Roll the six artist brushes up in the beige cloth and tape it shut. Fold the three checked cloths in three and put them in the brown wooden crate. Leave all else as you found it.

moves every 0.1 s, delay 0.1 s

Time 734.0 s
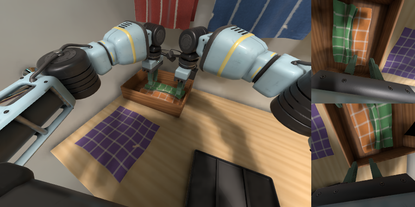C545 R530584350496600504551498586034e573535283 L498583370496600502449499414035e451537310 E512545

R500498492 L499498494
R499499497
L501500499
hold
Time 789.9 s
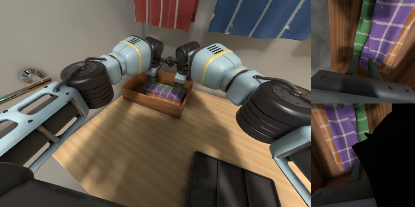C545 R535594375505594532541468585011e559544285 L501594392504595532458531414019e460544308 E512545

L500509501500500499493
L500508502
L499509502
L501509501
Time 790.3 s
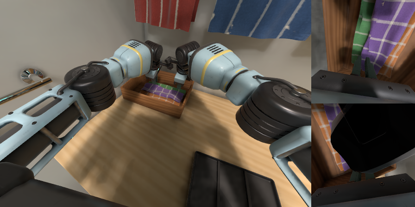C545 R535594375505594532541469585011e559544285 L501598393505595532458531414012e462546307 E512545

L500510502501500500500
L500509502
L499509502501500500497
L501509502501500499500
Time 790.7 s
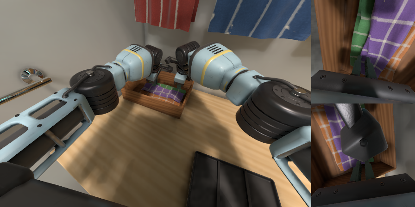C545 R535594375505594532541469585011e559544285 L501602394505594533458532415011e463548307 E512545

L501510502501500499500
L501510502501500500500
L500509502502500500500
hold
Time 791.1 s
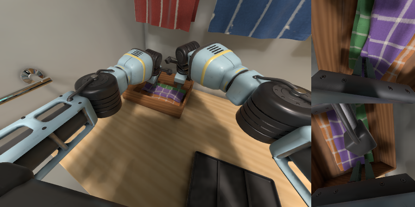C545 R535594375505594533541468585011e558544285 L501606395506593535459534416008e463551307 E512545

R500500500 L498502500
L501495498499500500500
L500488497498500501503
L500485495498500501500
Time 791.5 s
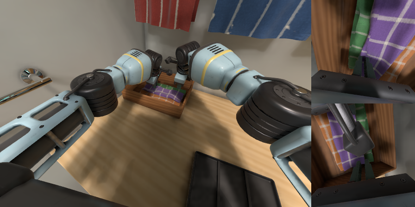C545 R535594375505594532541469585011e559544285 L501604394505594534458533415010e462550307 E512545

L500485495498500501503
L498485496498500501500
L500485495497500501500
L500485495e499488501
